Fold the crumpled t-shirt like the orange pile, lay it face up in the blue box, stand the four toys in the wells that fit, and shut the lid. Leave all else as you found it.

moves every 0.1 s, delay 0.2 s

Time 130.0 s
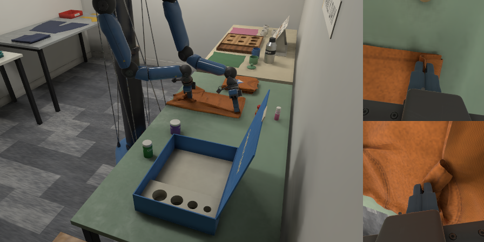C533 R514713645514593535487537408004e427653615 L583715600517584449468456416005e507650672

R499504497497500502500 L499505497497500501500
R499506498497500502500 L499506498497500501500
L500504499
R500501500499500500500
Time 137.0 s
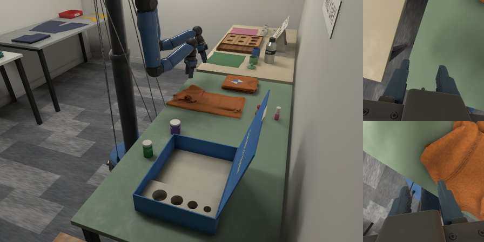C533 R513695686494599515537516409044e461655623 L546694751528595491480496402045e456655729

R501502481497512501500 L495504482498518499500
R501502481498512501500 L494504482498518499500
R501502481498512501500 L494505482499517498500
R501502481497512501497 L494505481499517498500
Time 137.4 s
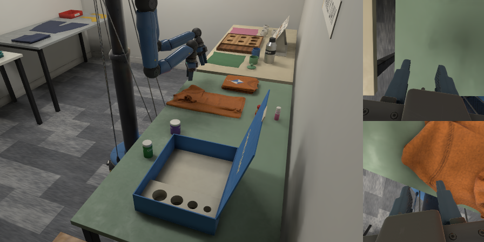C533 R514696676495599512517513402041e458655619 L543697741526594480451495413042e454655728

R501502481497512501500 L495504481499517499500
R500502481498512501500 L495504482499517499500
R501502481498512501500 L494505482498518499500
R501502481497512501500 L493505482498518499500
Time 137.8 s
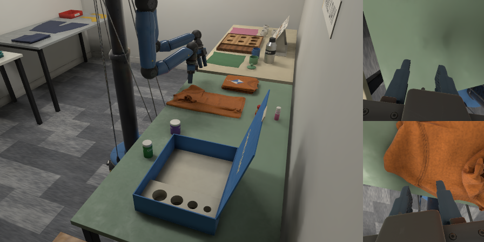C533 R514697669495599510501510400041e454655617 L541699734523594473432496427042e452655727

R501502481497512501500 L494504483499517498500
R501502481498512501500 L494504482499517498500
R501502481498512501500 L494505482499517498500
R500502481498513501497 L494505482499518499500
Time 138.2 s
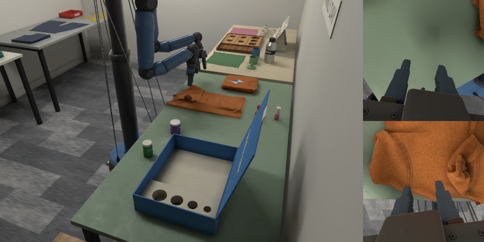C533 R514698660495600507482506402038e451655615 L539701726517593466415496448042e452655727

R501502481497512501500 L494504483498518499500
R501502481497512501500 L494504483498517498500
R501502481498512501496 L493504483499517498500
R500502481498512501500 L493505482499518499500
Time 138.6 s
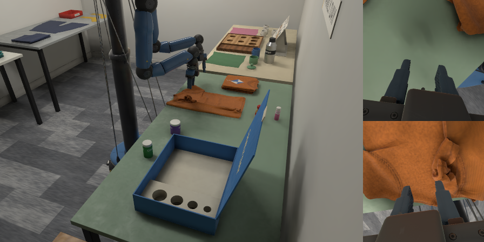C533 R515699651494600505461502408038e447655614 L536703717508591460403498477042e453655727

R500502482497511501500 L494504484499516499500
R500501489498507501500 L496502490499509499500
hold
R500500500
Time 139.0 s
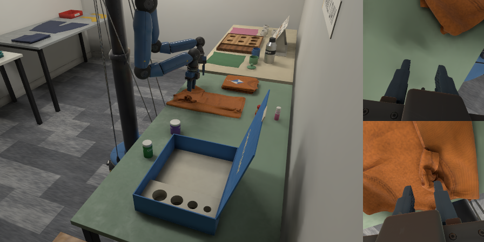C533 R515700643493600503446499416034e445654614 L533705710499591458400500501042e454655727

L500500501500500500500
hold
R500502500
R500511500
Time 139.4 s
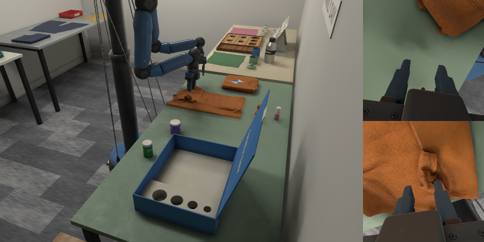C533 R515700642493600503445498416034e445654614 L533705710499591458400500502042e454655727

R499521500
R499524500
R499522500
R499518500
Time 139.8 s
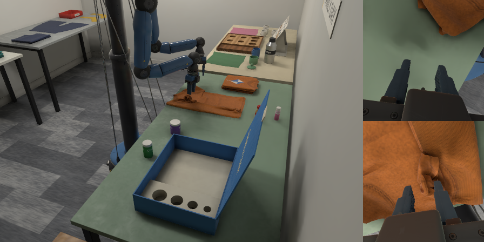C533 R515706642493600502445498416034e444654614 L533705710499591458400500502042e454655727

R500514501
R500510501
R500506500
hold
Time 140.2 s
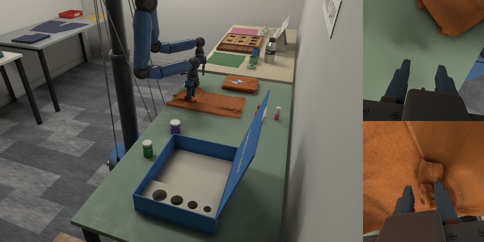C533 R515714643493600502445498416034e444654614 L533705710499591458400500502042e454655727

hold
R500500500500500499483
hold
R500500500500500500500
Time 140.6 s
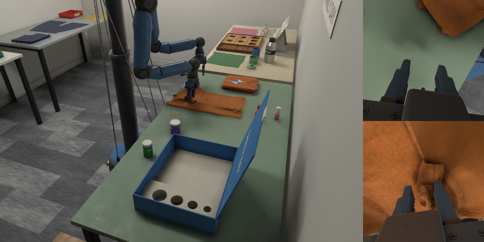C533 R515715643493600503445498416034e444654614 L533705710499591458400500502042e454655727

hold
hold
hold
R499499500500500500492
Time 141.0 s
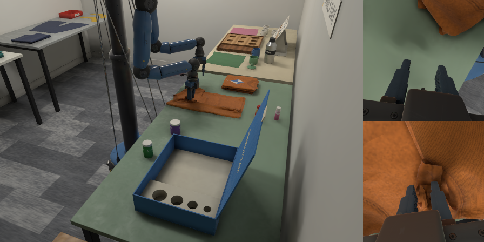C533 R515715643494600502445499416018e443654614 L533705710499591458400500502042e454655727

R499499500500500500492
R500500500500500500495
hold
hold
hold
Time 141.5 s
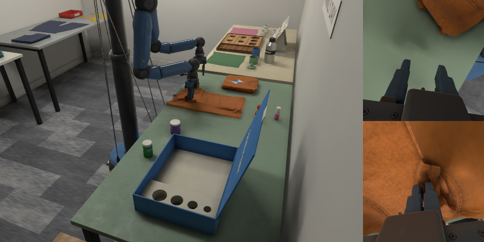C533 R515715643493600502445499416008e443654614 L533705710499591458400500502042e454655727

hold
hold
R499493505501493500500
R498486509501486500500
R498485510501484500500
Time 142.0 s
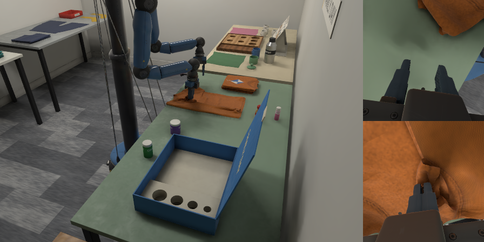C533 R515715643493600502445499416003e443654614 L533705710499591458400500502042e454655727

R498488510502484501500
R498492509502483501500
R498495509501483500500
R498497509502485500500
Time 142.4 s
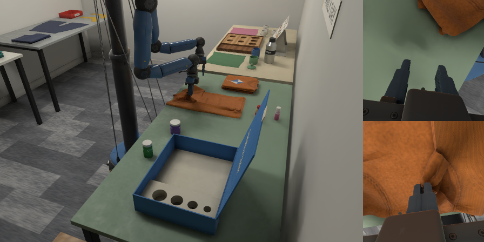C533 R514709647493600503466500406003e445654613 L533705710499591458400500502042e454655727

R498499508502486500500
R498501508502486500500
R498503508501486500500
R498504507501486500500
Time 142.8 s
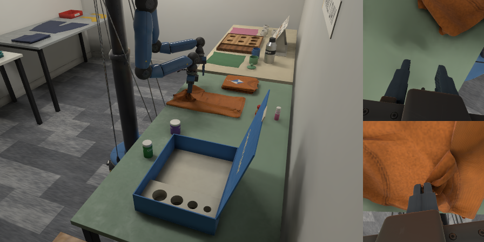C533 R513708651492600503489503401003e446654613 L533705710499591458400500502042e454655727

R498506507502486500500
R498508506502486500500
R498509505501487500500
R498506503501492500500
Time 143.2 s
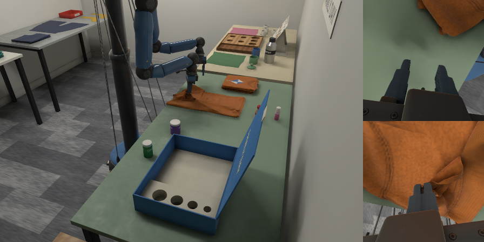C533 R512710654491600504511505401003e447654613 L533705710499591458400500502042e454655727

hold
hold
R500499500
hold
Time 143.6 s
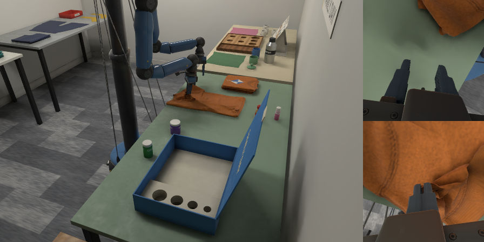C533 R512712655491599504524506403003e448654613 L533705710499591458400500502042e454655727

hold
R504500498499503500500
R508501495499507500500
R509501494499508500500
R508501495499507499500
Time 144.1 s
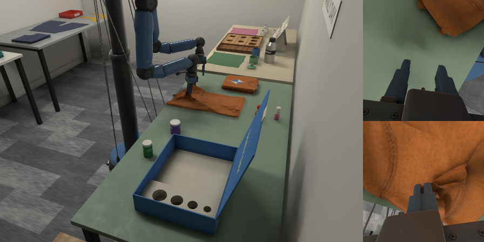C533 R513712655491599504520506402003e448655614 L533705710499591458400500502042e454655727

R507501495499507499500
R507502494499507499500
R506504494499507499500
R506506494499506499500
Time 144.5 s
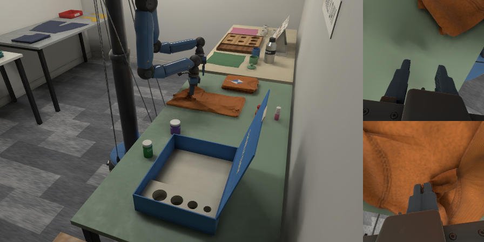C533 R516713652492600503509504400003e449655615 L533705710499591458400500502042e454655727

R505508494499506498500
R504509494499505498500
R502506496499503499500
hold
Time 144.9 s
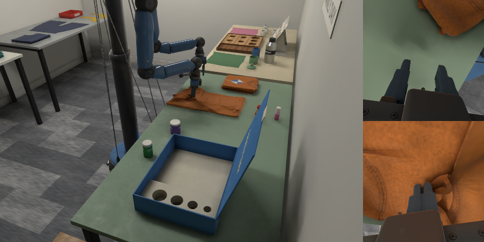C533 R519716650494600503499503400003e449655615 L533705710499591458400500502042e454655727

hold
R500500500
R500500500500500500525
hold
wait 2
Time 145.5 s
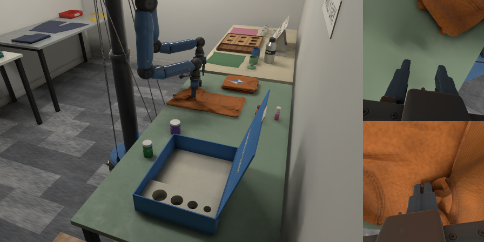C533 R519717649495600502498502400003e449655615 L533705710499591458400500502042e454655727

hold
hold
R500495500500500500503
R500484500
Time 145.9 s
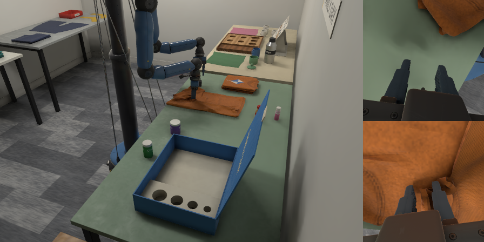C533 R519717649495600502498502400028e449655615 L533705710499591458400500502042e454655727

R500474500500500500504
R500469500
R500472500500500499500
R502482500499501498500
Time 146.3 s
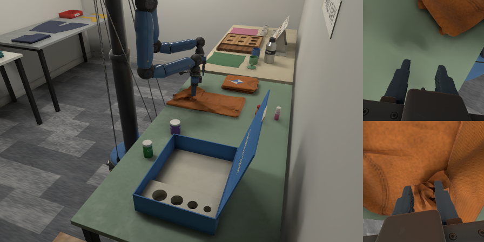C533 R519709649495600502498502400035e449655615 L533705710499591458400500502042e454655727

R505491499499502498500
R509494499500502498500
R512495499500502497503
R515495499499503497500
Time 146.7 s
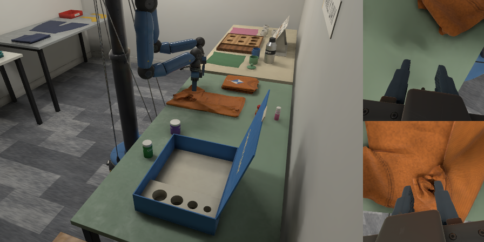C533 R521702649498600502496501400035e450655615 L533705710499591458400500502042e454655727

R518495499499503497500
R521495499499502497500
R525496499499502497500
R528497498500502497500
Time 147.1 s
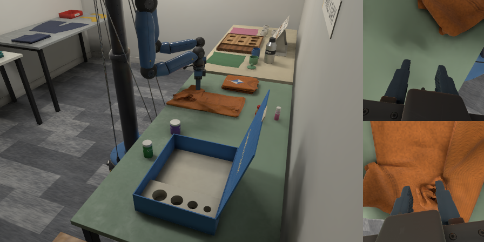C533 R528699648502600501492501400038e453655617 L533705710499591458400500502042e454655727

R531497497500502497500
R533497498499502497500
R536497498499502497503
R539497497499502497500
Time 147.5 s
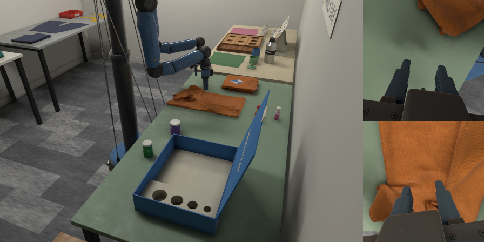C533 R541698647507600500489501401038e462655620 L533705710499591458400500502042e454655727

R541497497499503497504
R544498497500503497500
R546498497500502497500
R549498497499502496500
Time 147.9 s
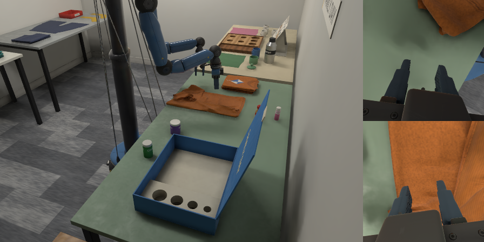C533 R559697646511599498485500401042e475653624 L533705710499591458400500502042e454655727

R551498496499502496500
R553499496500502497500
R546499497500502497500
R524499499
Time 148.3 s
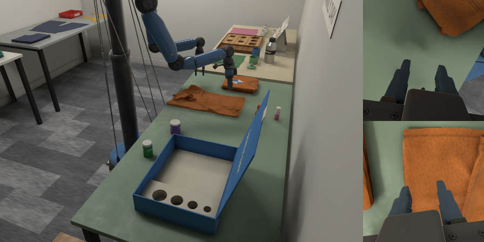C533 R581697645515599497482500402042e493647627 L533705710499591458400500502042e454655727

R505499500
hold
hold
hold
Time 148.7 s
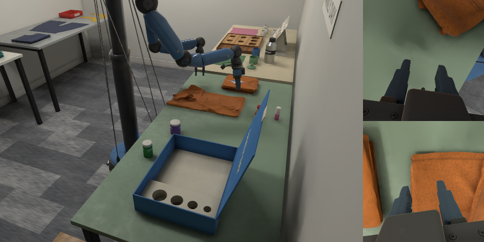C533 R591696644517599497480500402042e503642629 L533705710499591458400500502042e454655727

hold
R500501501
hold
R500500501
